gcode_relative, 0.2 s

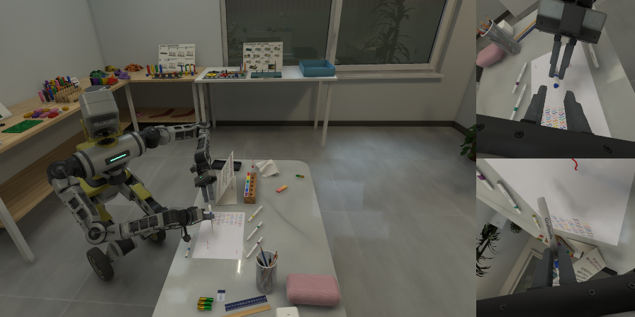R 515 158 90, 14 86 -50, -77 -22 -60, 10. L 462 208 140, 63 -46 -63, -77 -22 -60, 28. Base. Camera 1241 -480 919, -57 66 -49, 77 63 -4

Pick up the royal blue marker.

T1 G91 G1 X0.0 Y0.0 Z0.0 A0.0 B0.0 C0.0 S0.0
T2 G91 G1 X10.0 Y-7.0 Z-9.6
